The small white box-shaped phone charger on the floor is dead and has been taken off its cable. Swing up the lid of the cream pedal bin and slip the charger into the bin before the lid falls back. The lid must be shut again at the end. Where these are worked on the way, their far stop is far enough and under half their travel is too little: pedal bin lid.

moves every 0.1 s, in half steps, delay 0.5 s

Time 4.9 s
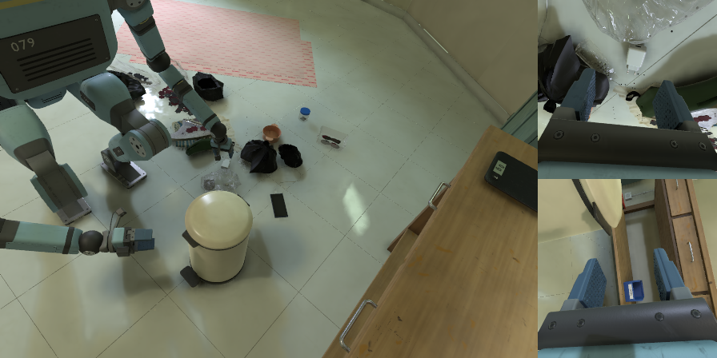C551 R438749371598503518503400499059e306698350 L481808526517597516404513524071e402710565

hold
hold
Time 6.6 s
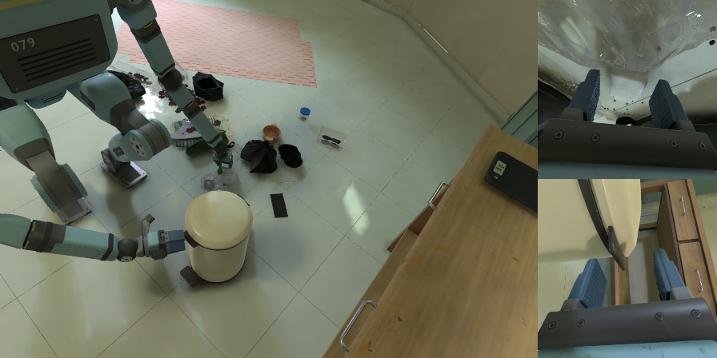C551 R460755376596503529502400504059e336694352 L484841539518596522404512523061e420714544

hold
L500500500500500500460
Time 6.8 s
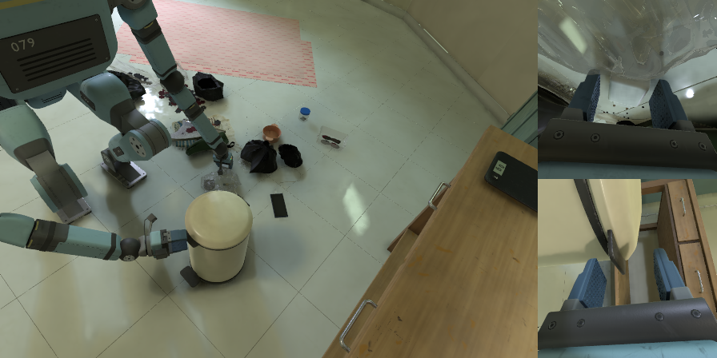C551 R461755376596503528502400504059e336694353 L484842540518596522404512523061e422715542

L502500500500500500460
L502500500500500500460
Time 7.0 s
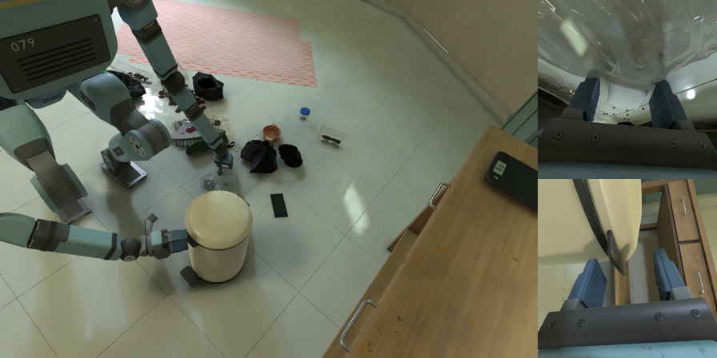C551 R461755376596503528502400504059e337694353 L484843540518596522404513524061e422715542

L500498500500500500460
L498500502500500500490
L500500502500498498490
L502500500500498498490
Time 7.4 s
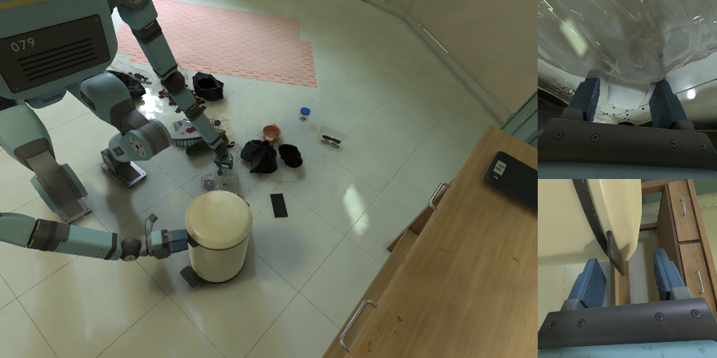C551 R461755376596503528502400504059e337694353 L484843540518596522404512524057e422715542

L500500498500500500500
R500496500 L500496498
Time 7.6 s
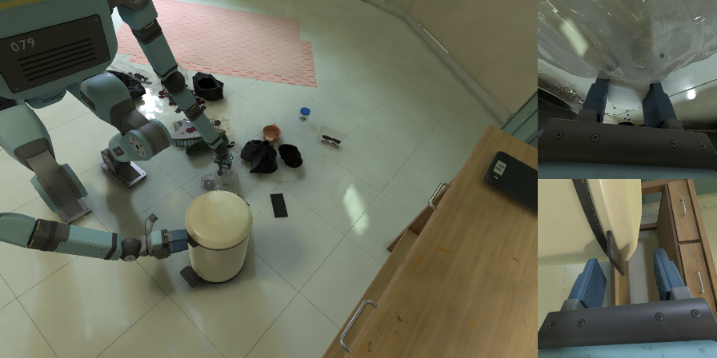C551 R461755376596503528502400504059e337694353 L484843540518596522404512524042e422715542

R500488500 L498486498
R500476500 L498468498
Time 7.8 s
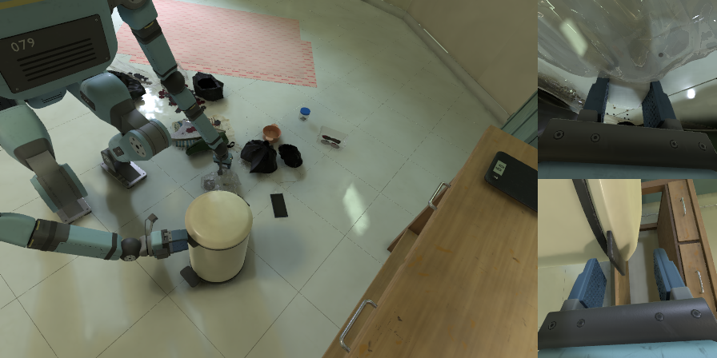C551 R461755376596503528502400504059e337694353 L484843540518596522404513524041e422715542

R500466500496500503500 L495448497e455492562
R502456502491498506500 L495432493e453488570
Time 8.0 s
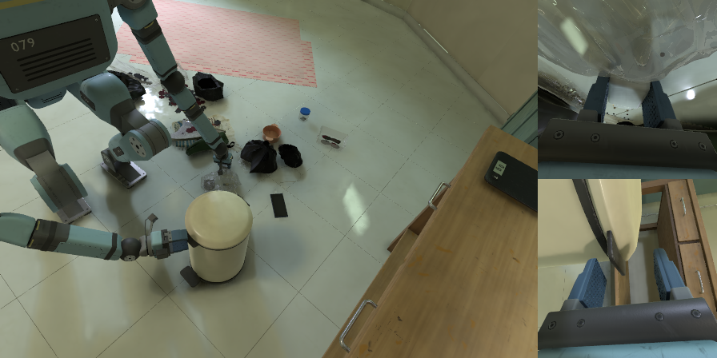C551 R461755376596503528502400504059e337694353 L484843540518596522404513523041e422715542

R507444507487498507500 L492424489
R511428512482498510500 L491418487498502500500
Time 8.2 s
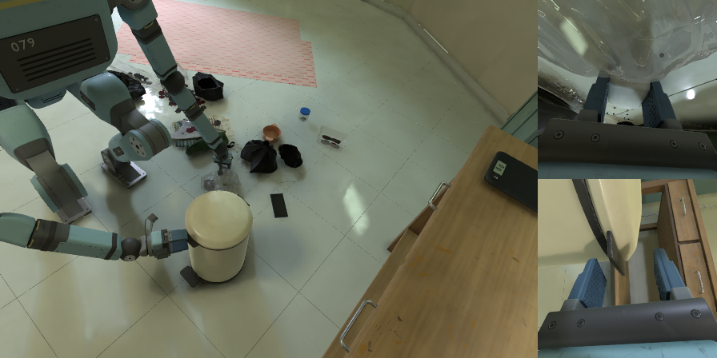C551 R461754376596503528502400504059e336694352 L484842539518596522404513523041e420715544

R516416517478496512500 L490416480498504500500
R523410522476496515500 L485418464494510501500
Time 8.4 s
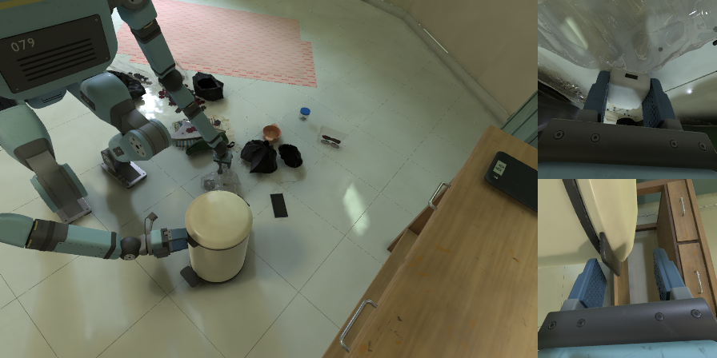C551 R461751377596504528503400504059e334693350 L484837539518596522404513523041e415714550

R528410529474494515500 L479422443490518502500e476480543
R531414533474494515500 L476428429488522502500e486482535
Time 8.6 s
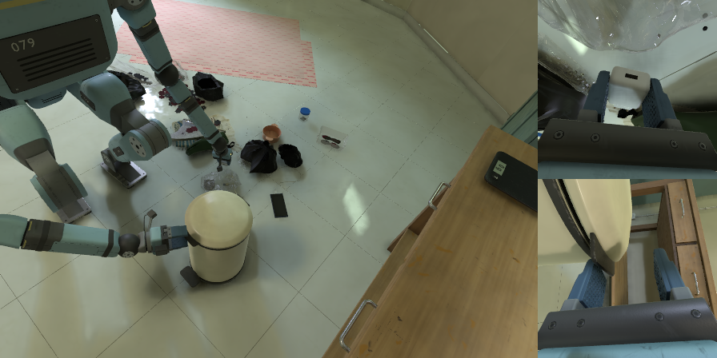C551 R462746377595508529505401509059e332691347 L483829538518596522404513524041e410712558

R537418535477494517500 L477432423489524504500e491486526
R543422541477494517500 L476432421489524504500e494490520
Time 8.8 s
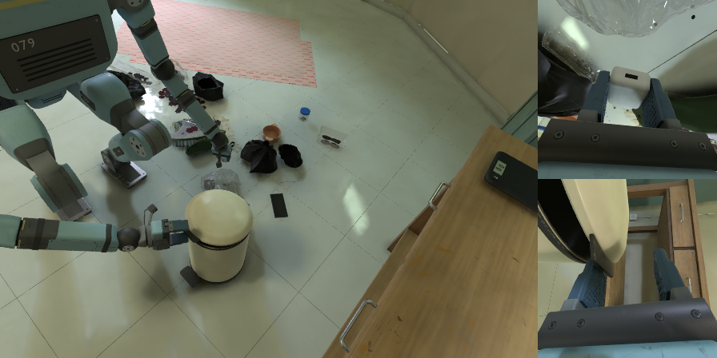C551 R463737378595514529510402516059e330690344 L482820537518596521404513524041e405710564

R548426546477492517500 L478432421488524502500e499492515
R552432549477492517500 L478434421488524502500e504494509
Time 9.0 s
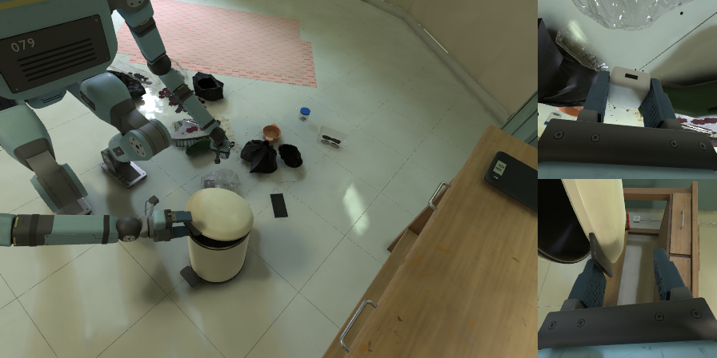C551 R466728381593522529515405526059e330688343 L480811532519597517405513529041e402708569

R555438550477492517500 L480434418490522502500e511498502
R557446554479492516500 L482434418492522502500
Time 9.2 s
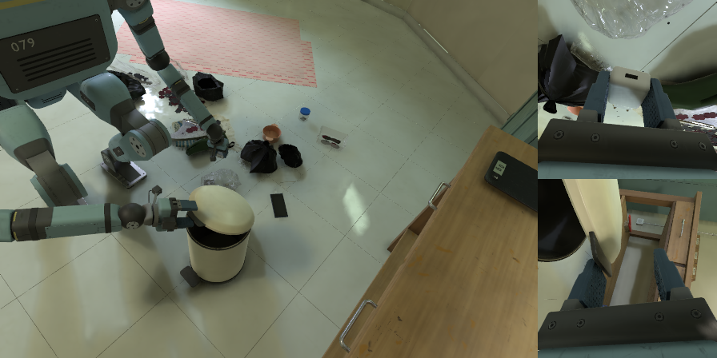C551 R469718385591531528520409535059e334687343 L477803523519597512408514536041e400706572

R560452558479492518500 L482436418493524503500
R563458563480492520500 L482438418493524503500
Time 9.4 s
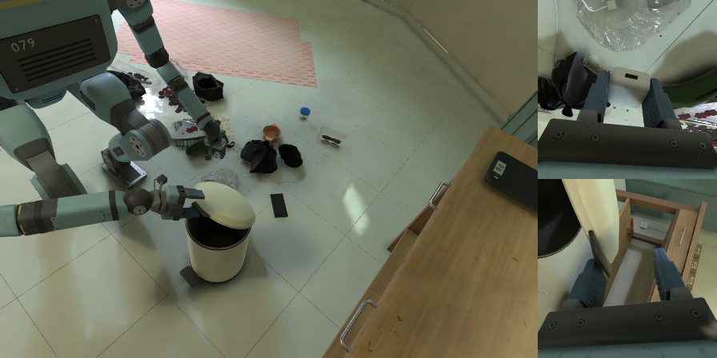C551 R474710390588539527525414544059e342683343 L475795515519598506411514544041e400705574

R566464565479492518500 L484436416494522501500
R566472565479492518500 L486438415496522501500e531512472
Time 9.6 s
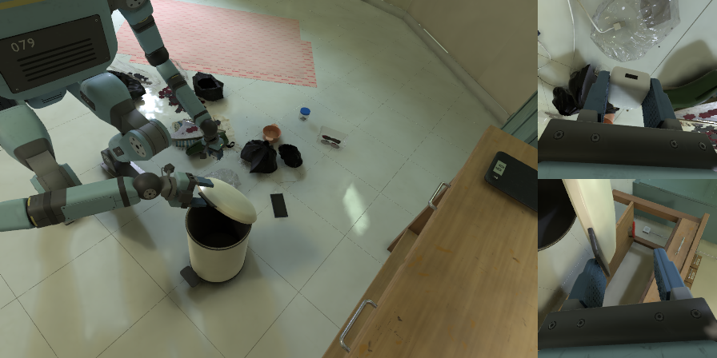C551 R480702395584547526529420552059e352677343 L472788506518598500416516552041e401705574

R564480565481492520500 L486438415496522503500e538514466
R561486560483494518500 L487440415496522503500
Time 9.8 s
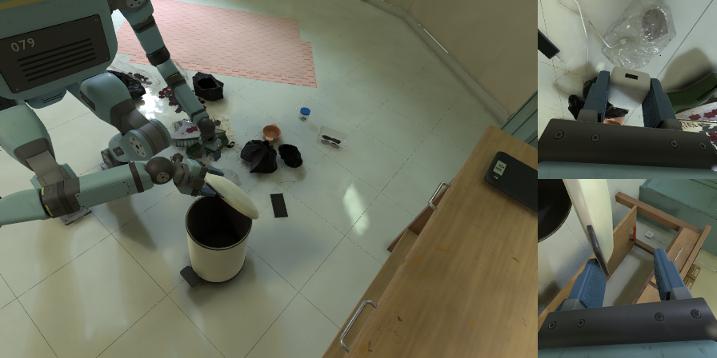C551 R487697401580555524532426560059e363670346 L470780497518598496420517558041e403705573

R553492553485494515500 L487440413496522503500
R543496543488494512500 L487442413499522504500
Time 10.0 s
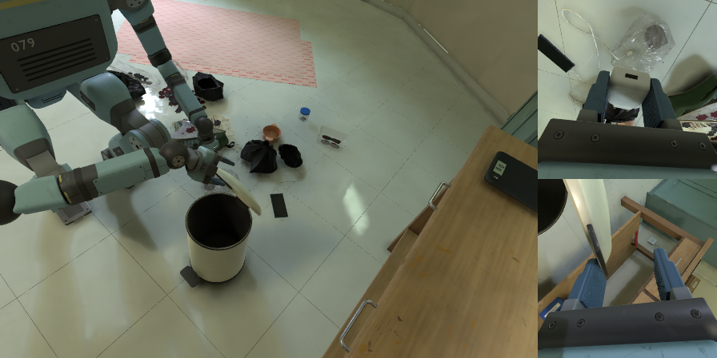C551 R494692408575563522536434566059e375662351 L468773487516598492426518565041e405707570

R533500532492496510500 L489442412501522504500
R523500522493498507500 L493446420500520502500
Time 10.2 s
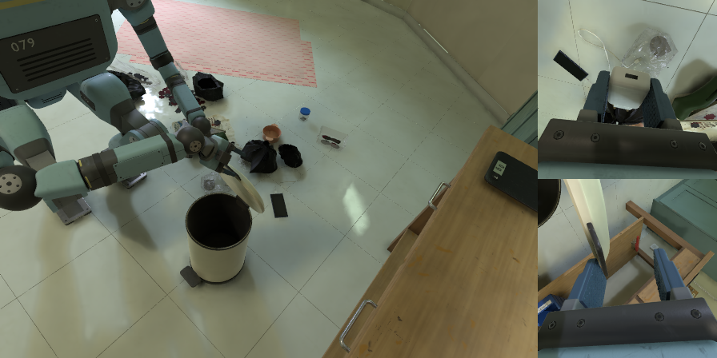C551 R502689416569570519538442572059e385656360 L466766478515598489432518571041e409708567

R515500515 L492452428500518502500e539508439
R508500509498500502500 L493464444501514504500
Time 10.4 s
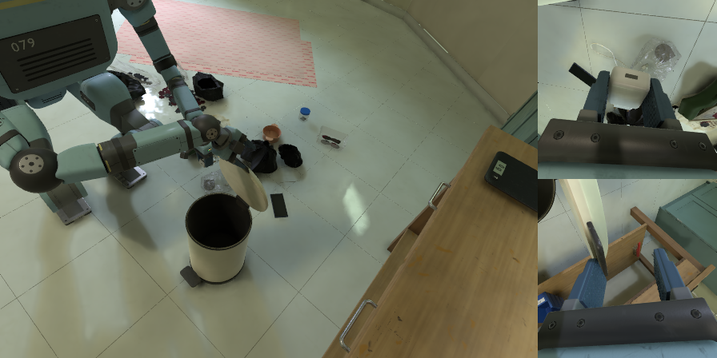C551 R508688422564575516540450577059e392651368 L465760468513598487438518576041e413710561

L497478464500510502500
L498488480
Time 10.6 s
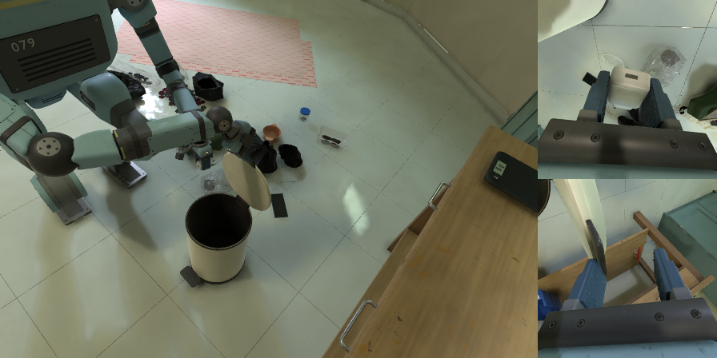C551 R512688426560579514540455580059e397648375 L463753459510598486444517581041e417713553

hold
hold
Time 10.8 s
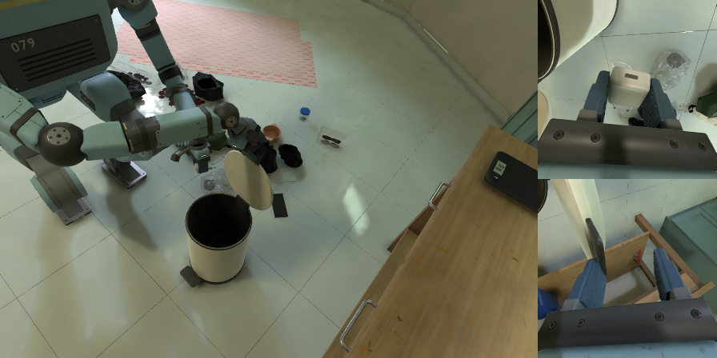C551 R515688429558581513541458581059e399646379 L462747450509599485450517585041e421714547

hold
hold
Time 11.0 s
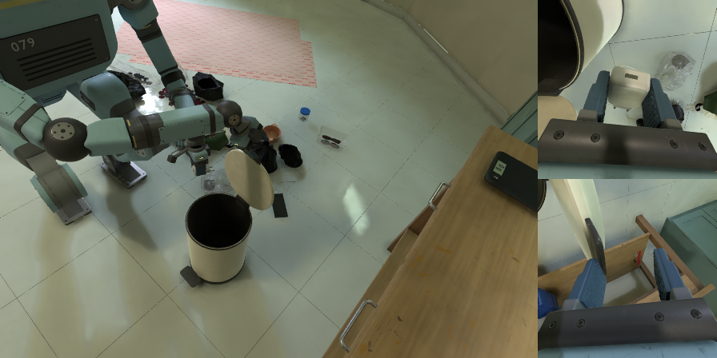C551 R515688429557581512542458581059e399646380 L462744444507599486454516588041e424714543

L502500500
Le529490511
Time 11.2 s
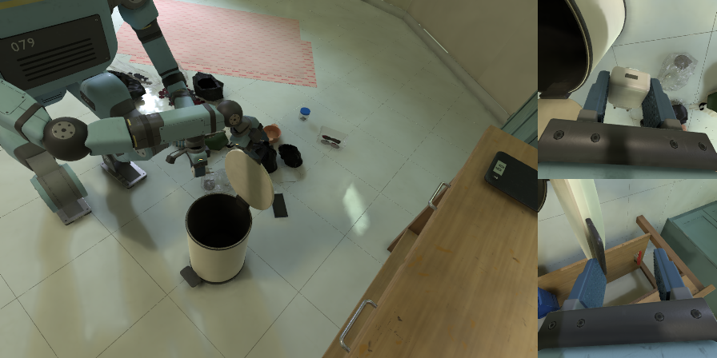C551 R515688429557581512541458581059e399646380 L462743443507599485456516588041e424714542

Le555480522
Le563474522
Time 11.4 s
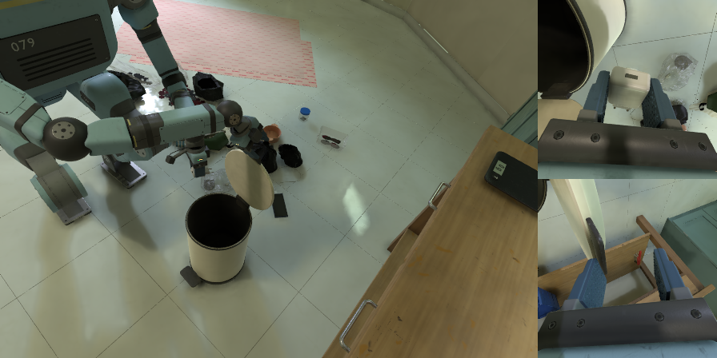C551 R515688429557581512541458581059e399646380 L462743443507599485455516588041e424714542

Le563472520
L502498498e558472513
L509500486e537486493
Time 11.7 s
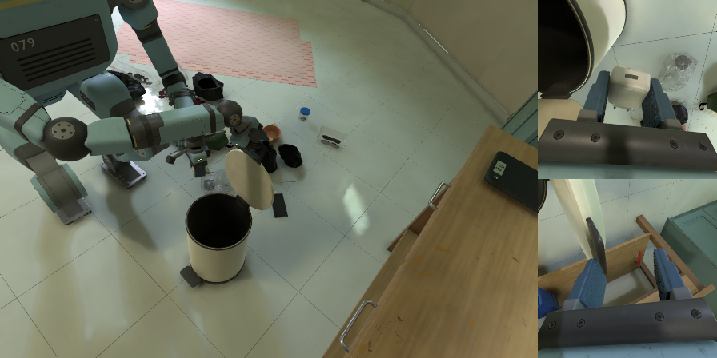C551 R515688429557581512541458581059e399646380 L462743443507599485455516588041e426713543

L523500471502498500500e520498468
L539500450e519504441
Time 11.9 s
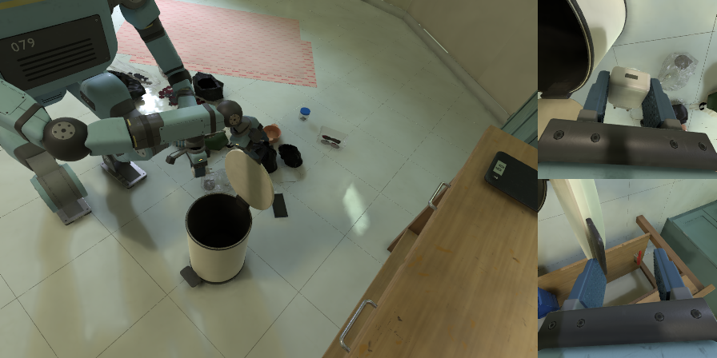C551 R515688429557581512541458581059e399646380 L462743443507599486455516588041e433711545

L552500433504496497500e524504422
L555500426503496495500e526500413
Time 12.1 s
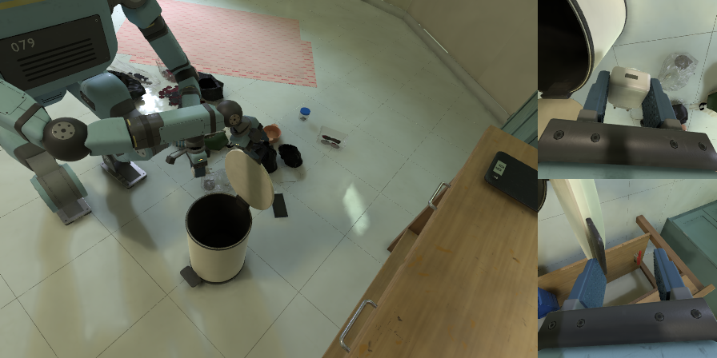C551 R515688429557581512541458581059e399646380 L462743442507599485455516588041e440707547

L557500426503496495500e526494413
L559500425503496495500e526490413
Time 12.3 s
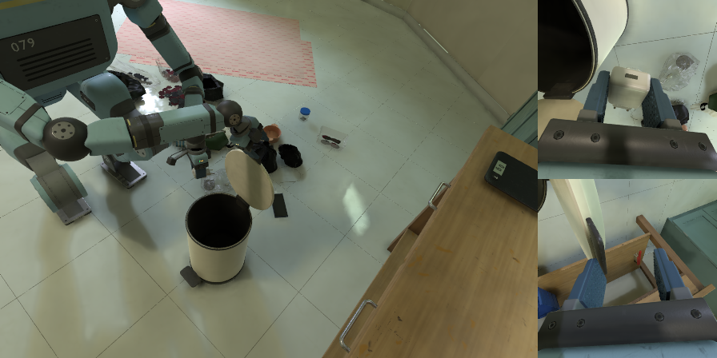C551 R515688429557581512541458581059e399646380 L464743439507599486455516588041e442707543

L557502426503496495500e526486413
L553510428504496497500
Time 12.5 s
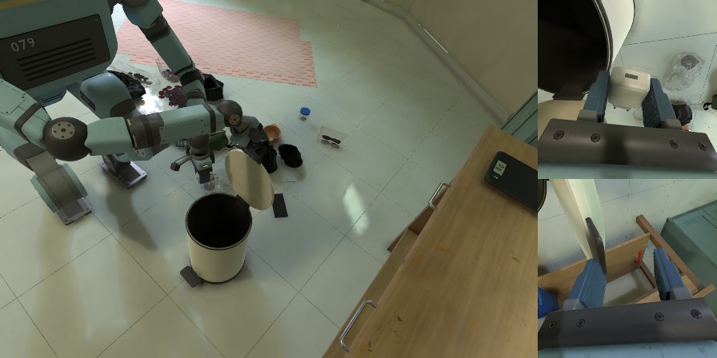C551 R515688429557581512541458581059e399646380 L470743432508599488454515587041e445708535

L547522438504496497500
L535544459
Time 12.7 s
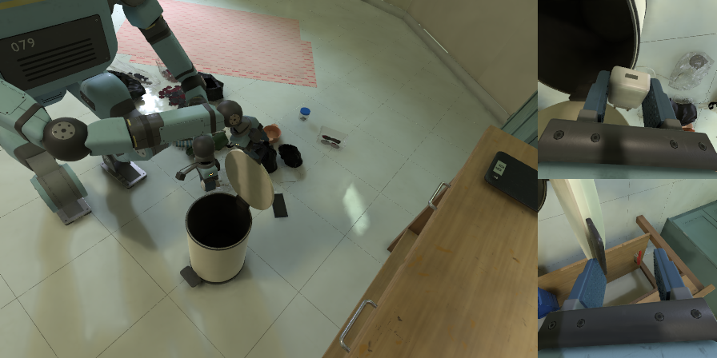C551 R515688429557581512541458581059e399646380 L477743424509599489453514587041e448707525

L520560478
L509568492500500498500
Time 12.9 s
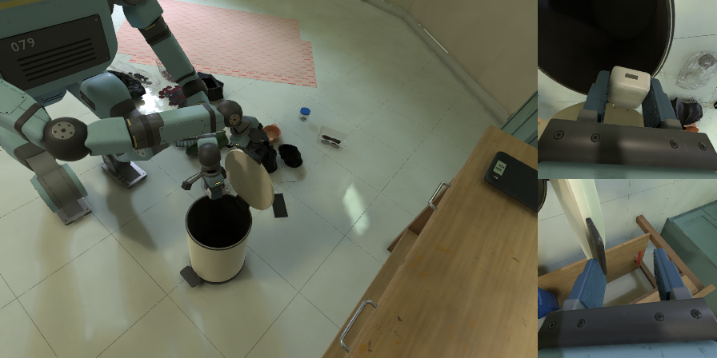C551 R515688429557581512541458581059e399646380 L481743417511599490452514587041e449706520

L504568497
L504570499e491502487
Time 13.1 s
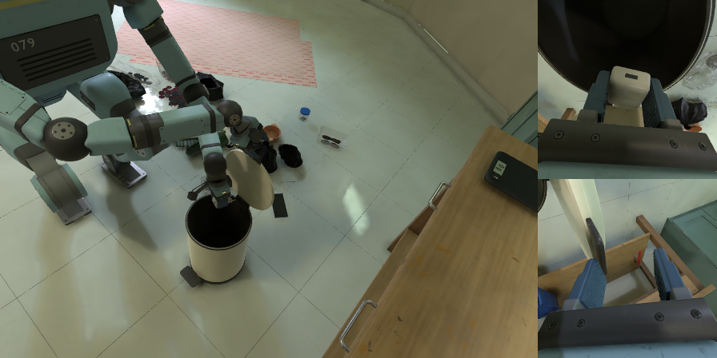C551 R515688429557581512541458581059e399646380 L488746408512599493450512586041e452704507

L504570499e493500485
L504568499e492500481
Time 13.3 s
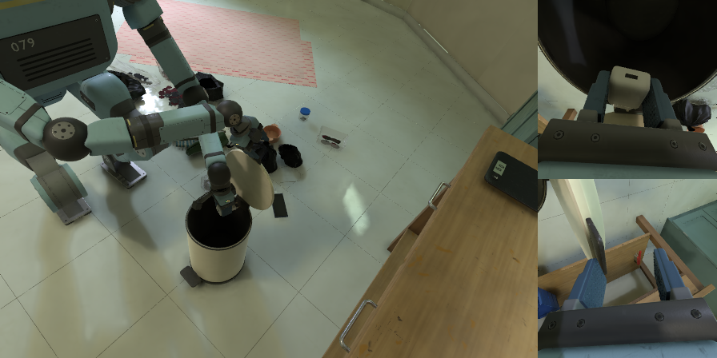C551 R515688429557581512541458581059e399646380 L491752405512599493450512586041e452703503

L504568497
L504566497
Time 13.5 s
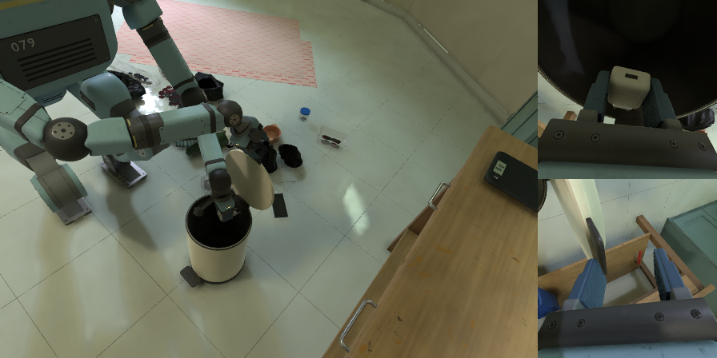C551 R515688429557581512541458581059e399646380 L492760405513599493450512586041e450704501

L502568500
L502568498
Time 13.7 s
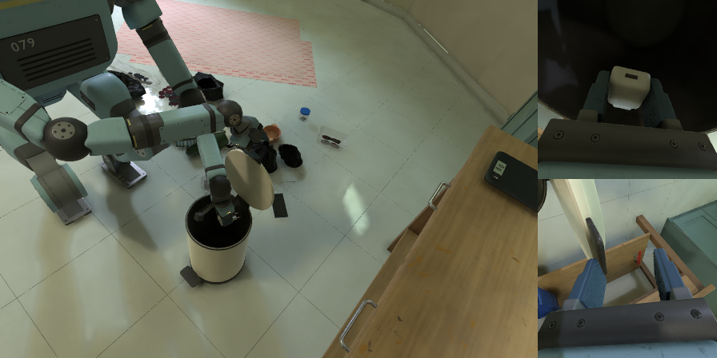C551 R515688429557581512541458581059e399646380 L492768405513599493450512586041e449704499

L504566497
L504562497
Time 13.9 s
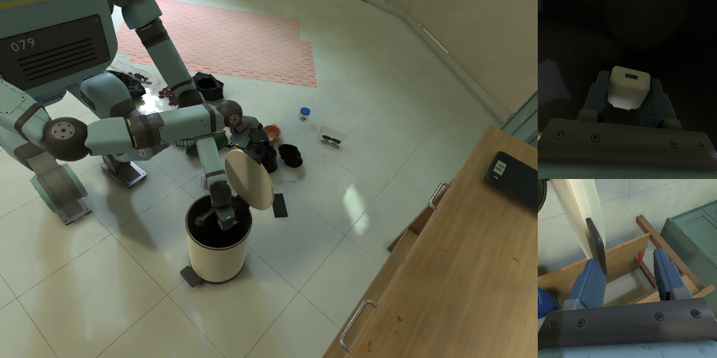C551 R515688429557581512541458581059e399646380 L492776404513599493450512586041e448704496

L502556500e503480451
L502540500e506478460
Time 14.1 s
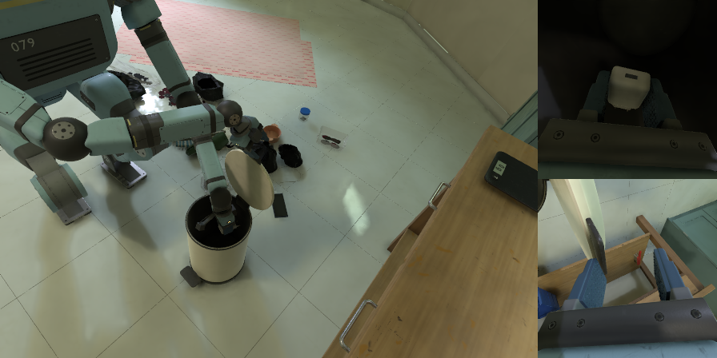C551 R515688429557581512541458581059e399646380 L493783404513599493450512586041e447703493

L504522499e505484473
L502508500
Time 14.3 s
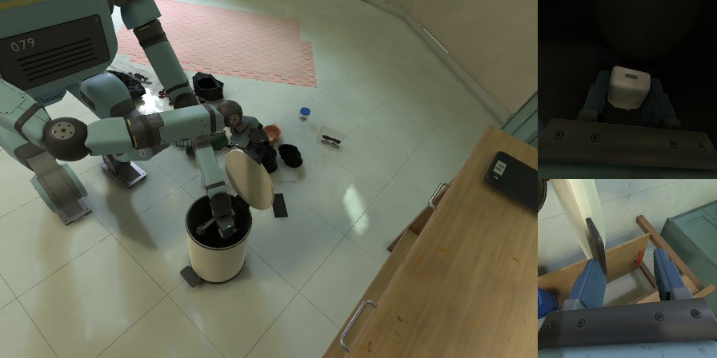C551 R515688429557581512541458581059e399646380 L493791404513599493450512586041e446702488

hold
hold
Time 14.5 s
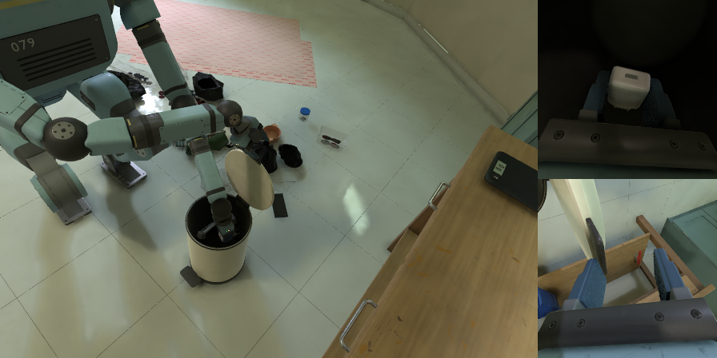C551 R515688429557581512541458581059e399646380 L493798404513599493450513586041e446700482

L500500500500500500540
L500500500500500500540
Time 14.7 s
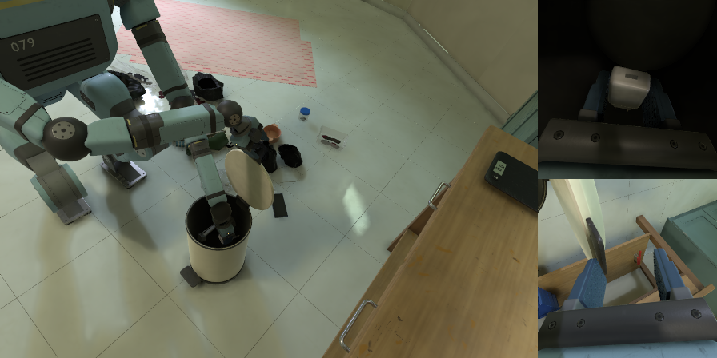C551 R515688429557581512541458581059e399646380 L494800404513599493450513586041e446698478

L500500498500500500540
L500500500500500500540
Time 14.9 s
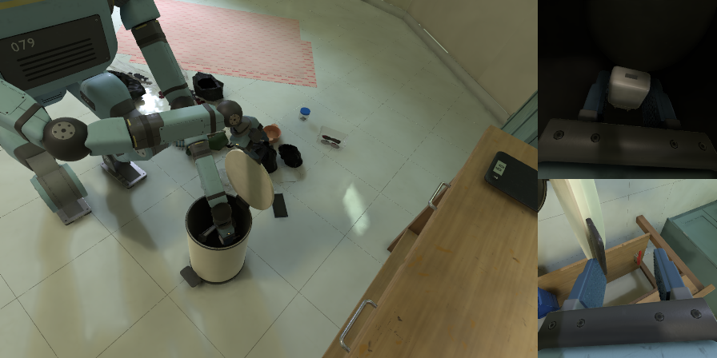C551 R515688429557581512541458581059e399646380 L494801404513599493450513586041e446698478

L500500500500500500521
hold
hold
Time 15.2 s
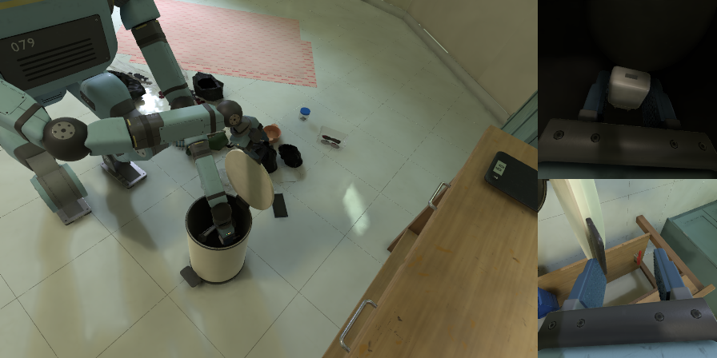C551 R515688429557581512541458581059e399646380 L494801404513599493450513586042e446698478

hold
hold
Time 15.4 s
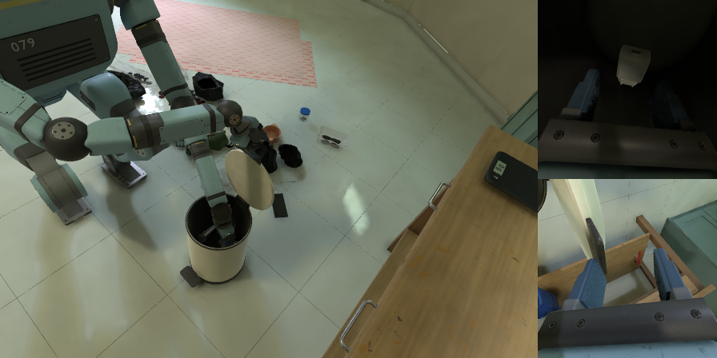C551 R515688429557581512541458581059e399646380 L494801404513599493450513586081e446698478

hold
L500496500
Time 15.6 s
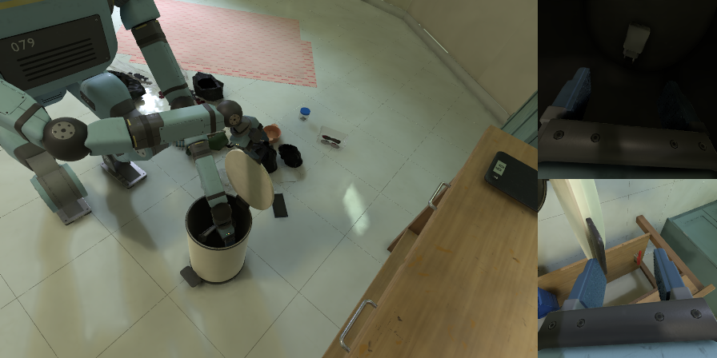C551 R515688429557581512541458581059e399646380 L494801404513599493450513586094e446698478

L500482500
L498466502
L496442503
L494424503
